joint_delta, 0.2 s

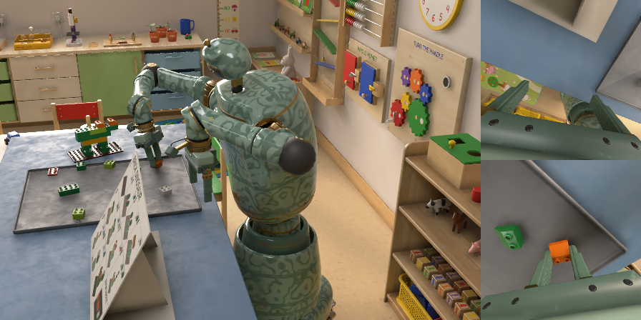R joints 119 60 -102 132 -103 93 91, 395 -195 28, -17 18 -97, -74 -67 0, 31. L joints 162 70 -118 131 158 -119 99, 393 299 163, 0 0 -100, 0 -100 0, 110. Torso joints 152. Base. Camera 819 1597 893, -35 -83 -43, -92 39 0

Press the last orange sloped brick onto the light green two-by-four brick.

R532505514483527543444470 L500499500500500500500500 B500500500
